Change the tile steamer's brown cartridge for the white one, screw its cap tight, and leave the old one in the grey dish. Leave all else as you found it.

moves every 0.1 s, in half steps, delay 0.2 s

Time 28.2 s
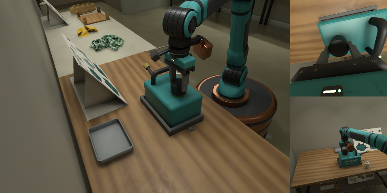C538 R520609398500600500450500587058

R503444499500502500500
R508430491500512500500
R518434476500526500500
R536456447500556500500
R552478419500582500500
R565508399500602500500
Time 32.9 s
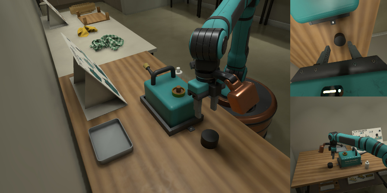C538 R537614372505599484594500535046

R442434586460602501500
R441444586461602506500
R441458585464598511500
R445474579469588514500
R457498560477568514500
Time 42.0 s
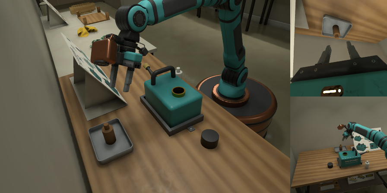C538 R471596390471585457583500444050

R594472609504516498500
R595476613504516498500
R597482613502516499500
R596488613502516499500
R597496611502516499500
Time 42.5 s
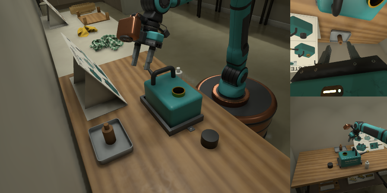C538 R488591410467586461577500436050

R598502610503516498500
R597510610503516498500
R595520609503516498500
R593534607503516498500
R589548603503516497500
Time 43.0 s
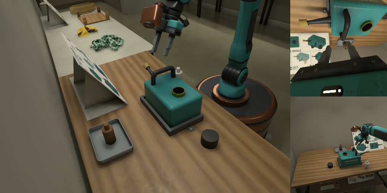C538 R507590432464587465569500427050

R581568594502514499500
R569586580501512499500
R549596558
R531592534501504499500
R515564516
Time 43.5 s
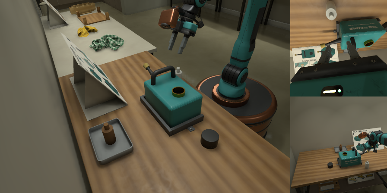C538 R524601452461587470561500421050

R507534507
hold
hold
hold
R500526500
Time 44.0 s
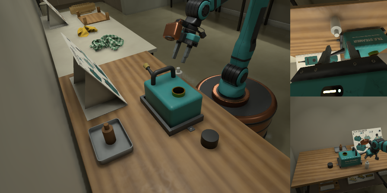C538 R528614457461588471559500420050

R499552499
R499570499
R500566500
R501544501
hold
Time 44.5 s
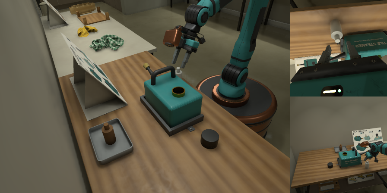C538 R528623457461588471559500420050

R503506503
hold
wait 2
R501498501500502500460
R501498501500502500460
R501498501500502500460
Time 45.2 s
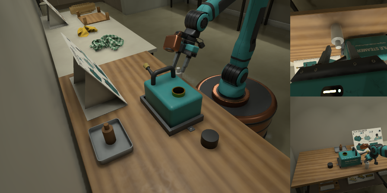C538 R528626457461588471559500420050

R500496500500500500471
hold
hold
R501498501
hold
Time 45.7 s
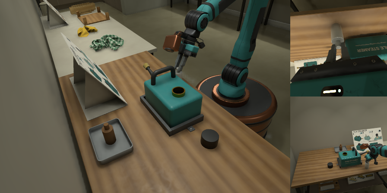C538 R528626457461588472559500419017

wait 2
R501460501
R503422500
R501384496
R501368490
R498360482500498500500
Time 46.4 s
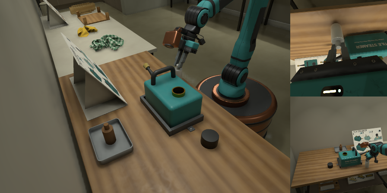C538 R528620457461588472559500419017

R497358475500496500500
R494360460500494500500
R493366448499494501500
R490376431499492501500
R490388415499490501500
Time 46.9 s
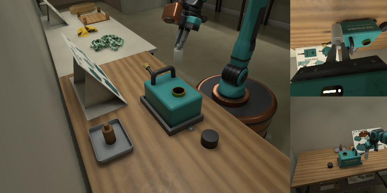C538 R527592451462588471561500420017

R486406398500488500500
R486426382500486500500
R483454370500486500500
R483478364497484500500
R482506362497484500500
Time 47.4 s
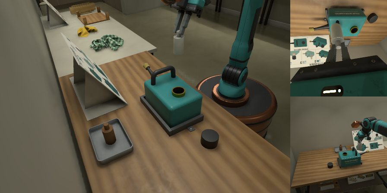C538 R524572432464588469566501425017

R483530366497484500500
R485558376498486501500
R487578393498488501500
R491588426498490501500
R496586457
